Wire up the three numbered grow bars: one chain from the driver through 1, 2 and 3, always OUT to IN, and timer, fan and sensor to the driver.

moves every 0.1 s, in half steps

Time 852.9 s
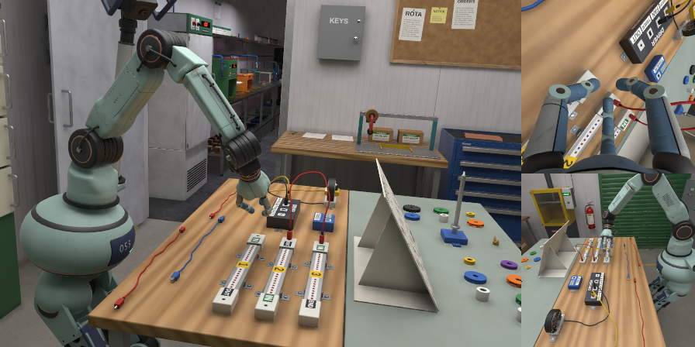C514 R506606579520580557597474502029t500478647i519511647m481511646e437498573

R468498529516540535500
R469500527516540535500
R469500527516540535500
R469500527516540535500
R467500527516540535500
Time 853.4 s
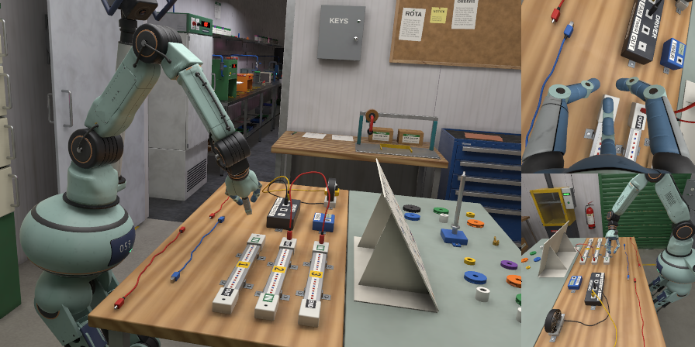C514 R497606587517577562593509463029t500478647i519511647m481511646e433495575

R467500525516540535500
R469500526514540534500
R469502527514540534500
R466502529516540535500
R466502529516542535500
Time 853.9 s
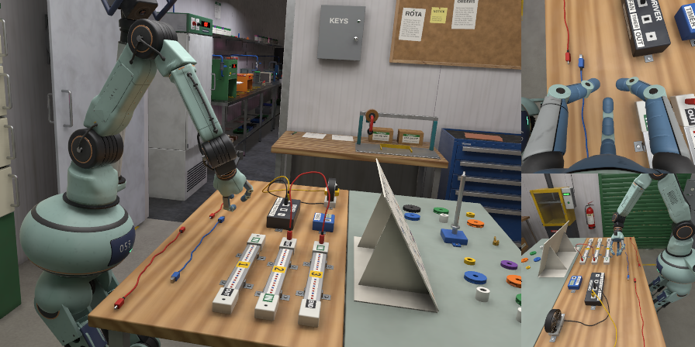C514 R488606595517573566564543436029t500478647i519511647m481511646e430492577

R464504528516540535500
R464506530516540535500
R462508532516540537500
R462514532516540537500
R461520534516540535500
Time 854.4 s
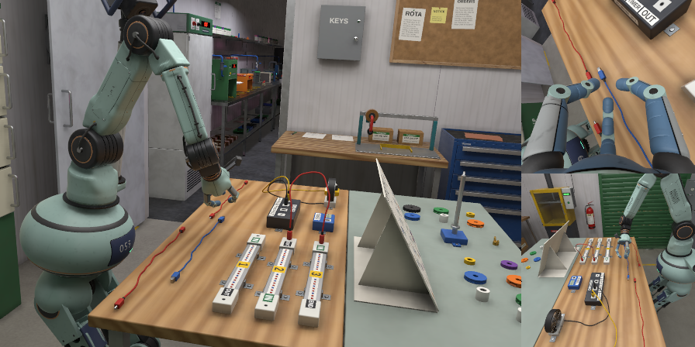C514 R478608603520569570517567428029t500478647i519511647m481511646e427490579

R466530537515538532500
R473542537513536530500
R486550534509528523500
R499550531506518516500
R504544526
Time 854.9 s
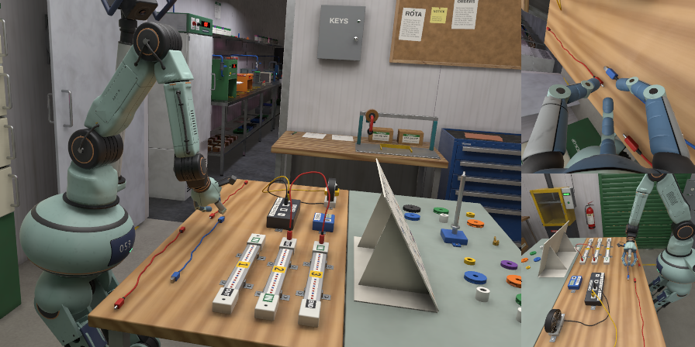C514 R473619613524567571480575437029t500478647i519511647m481511646e435495579

R504536519
R502520509
hold
hold
R501500502
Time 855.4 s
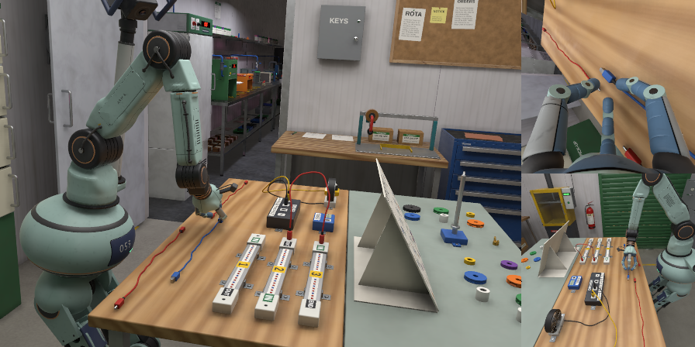C514 R473624615524566571479575437029t500478647i519511647m481511646e439499578

R504510509
R508520518498498501500
R509524523498496501500
R508524525498496501500
R507524522
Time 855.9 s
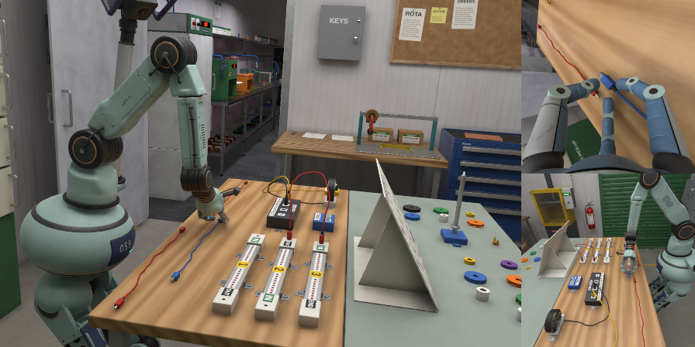C514 R475629620521568570480574435029t500478647i519511647m481511646e444502581

R507520520498498500500
R505516515
R504512511
Rt500506500i497501501m503500501
hold
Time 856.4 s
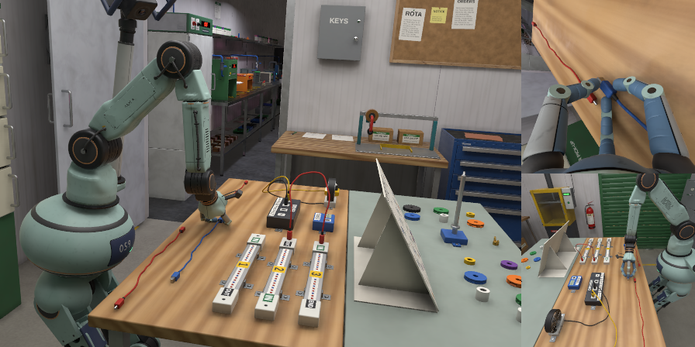C514 R476632623521568570481573434023t500479647i517506645m482507645e448504582

Rt500506500i497502502m503502502
Rt500506499i497502501m504502501
Rt500506500i496501501m504501501
Rt500505500i496501501m505501501
Rt500502499i496501499m505501499
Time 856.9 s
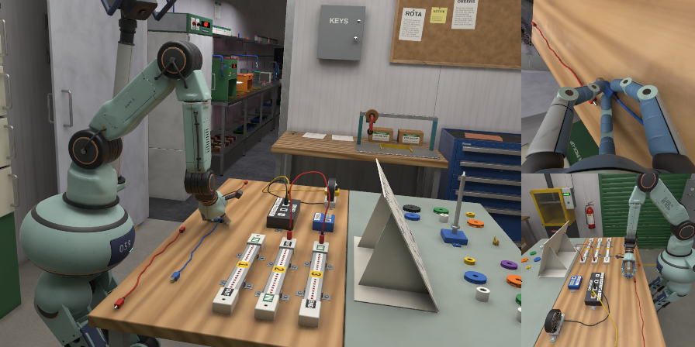C514 R476632623521568570481573435012t500487648i514504647m486504647e448505582

Rt500508495i489497494m511497494
Rt500513492i482493489m518493489
Rt500514492i482493489m518493489
hold
hold
R500476502498498500500
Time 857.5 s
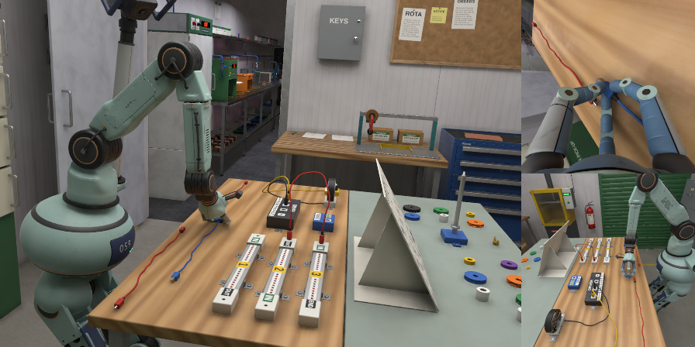C514 R476632624521568570481573435009t500489645i512504645m487504645e448505582

R500448502497494497500
R502426511492482490500t500509495m518493489
R503420523485466484500
R507430541481454483500
R509448558481448485500
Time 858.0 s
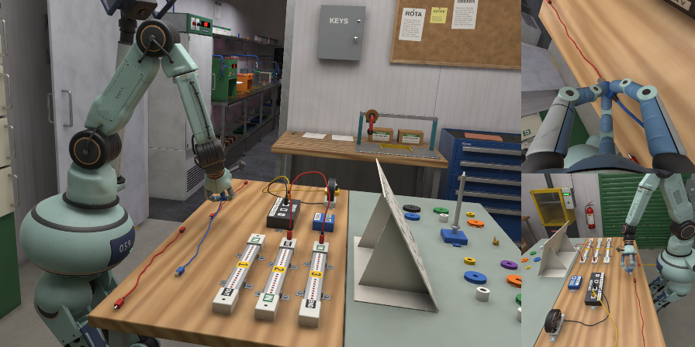C514 R477614631510575566509565425008t500491644i512504645m487504645e431491590

R511468564480448487500
R511480566479448487500t500508496i482493489m519493489
R509488566477450486500
R507492565475452486500
R506492567473452483500
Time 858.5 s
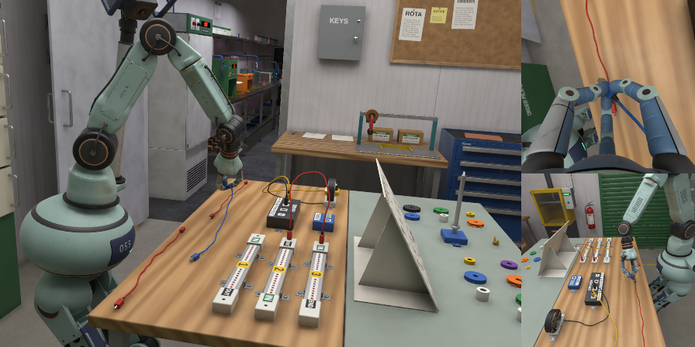C514 R479610648493588547552544427008t500491644i512504645m487504645e429489601

R506492567474452481500
R508490568473454477500
R511490564474458473500t500507496i481494489m520494488
R521488558473460469500
R533486543473464465500
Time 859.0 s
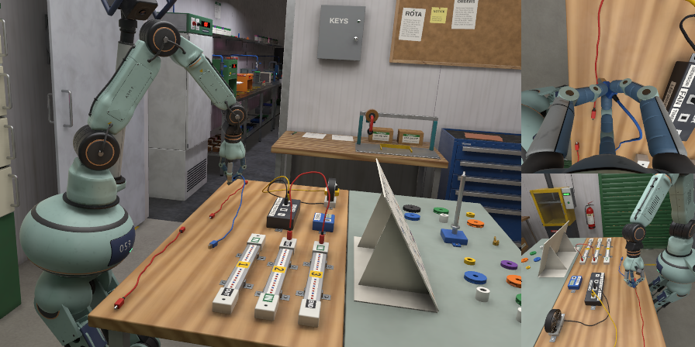C514 R483607664502598521585509448008t500491644i512504645m487504645e428490612

R552486506471472460500
R566490466469478458500
R573494445469482458500
R577496438471484460500
R579500437472486462500
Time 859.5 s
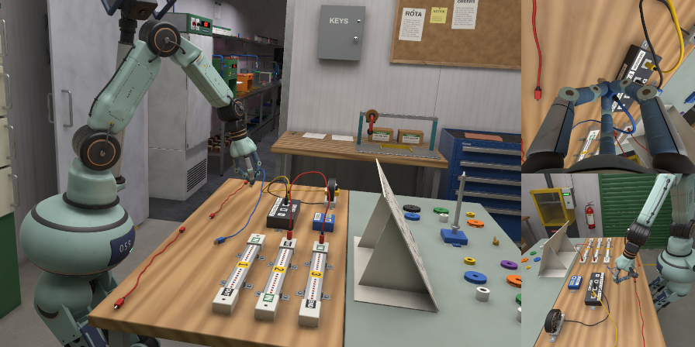C514 R500605655534594499589468467008t500491644i512504645m487504645e427490615

R584502432476486463500
R587502430481488467500
R585504430484492472500t500506497i480494488m521494488
R573514437488496481500
R555524451491498487500
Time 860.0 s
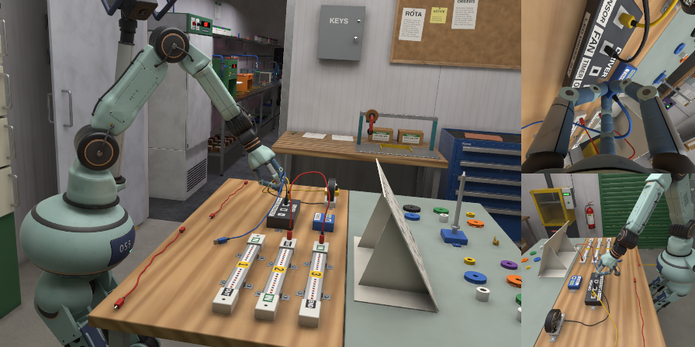C514 R525606637559580489578440483008t500491644i512504645m487504645e434494614

R534532471i480495488m521495488
R512536486
R501524496
R499510498
hold
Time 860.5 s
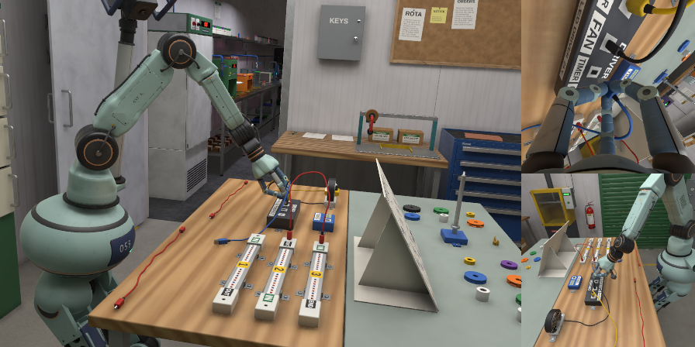C514 R528612635560579488577438484008t500491644i512505645m487505645e440498614

hold
Rt500505498
Ri479495488
R500504500
R499512498504500501500
R499518498
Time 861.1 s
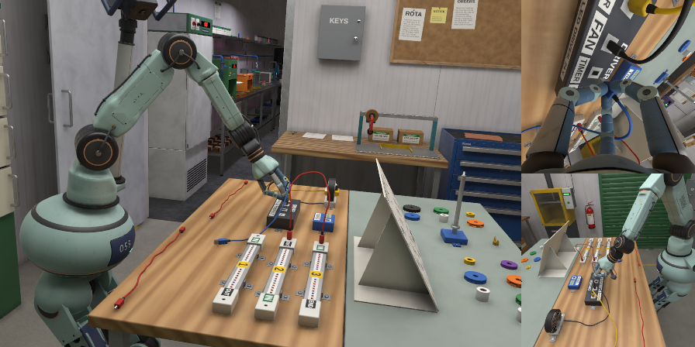C514 R528613634560579489577439483008t500491645i512505645m487505645e440499614

R499518498504500501500
R500516500
R500512500m521495487
R500508502
R500508500
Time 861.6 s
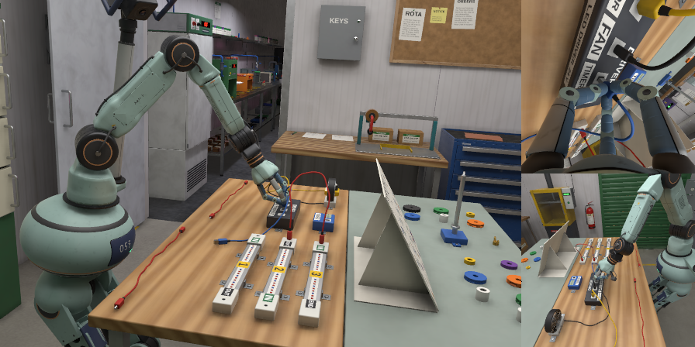C514 R528617634560580490577439482008t500491645i512505645m487505645e442500615

R500506500m522495487
R500504500
Rt500504498
Rm522495487
hold
R500512498t500508496i474491482m528491481
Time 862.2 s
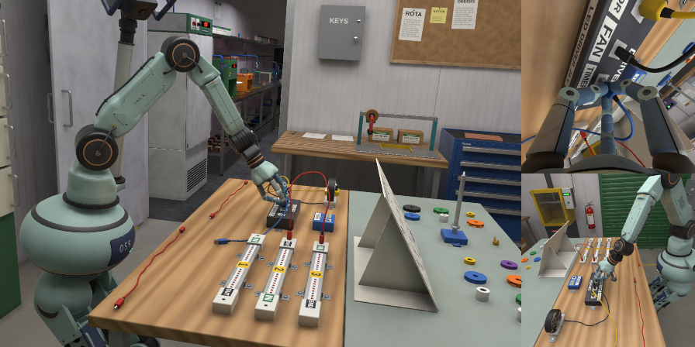C514 R528618634560579490577439482008t500491644i512505645m487505645e442501615

R500530498t500509495i472490480m529491479
R500534500
Rt500513491i477487484m524487483
R502512499t500513492m524487484
R503504497i476487484
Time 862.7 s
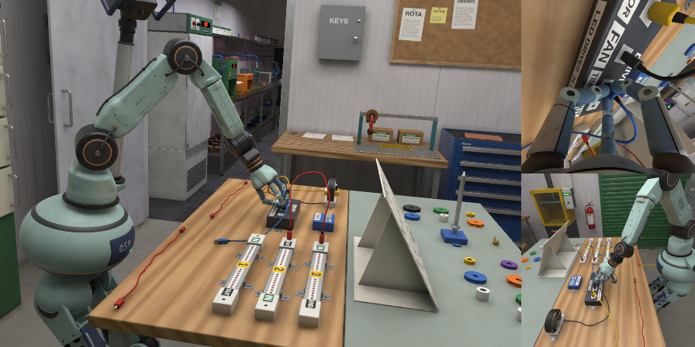C514 R527621635560579490577439482006t500494642i512506645m488506645e444502616

R503502497i476488484
Ri475489484
R502502499m524488484
hold
hold
R500500498
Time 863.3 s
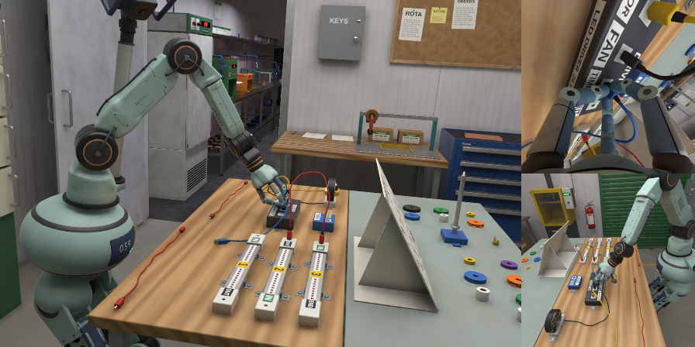C514 R527621635560579490577439482006t500493643i513505645m488506645e444502616

R500496498
R500496500
hold
Ri475491484m524489484
hold
Rt500509494i481492488m519492488
R500500498t500503498i493497497m507497497
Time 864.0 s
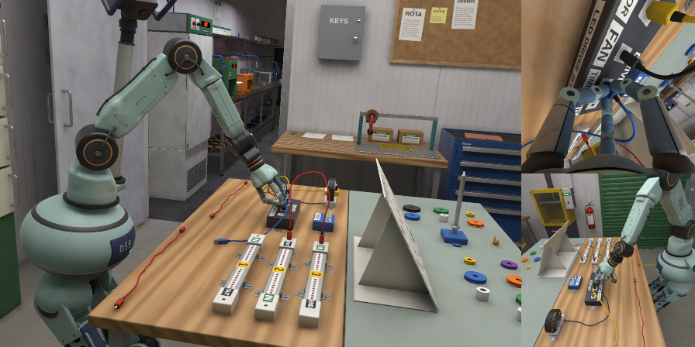C514 R527620635560580490578439482006t500493643i513504645m488505645e444502616

R499502498t500499500i501500500m499500500
Rt500497500i502502500m497502500
Rt500495501i504503500m496503500
Rt500487502i506506500m493505500
Rt500488503i507507501m495504501
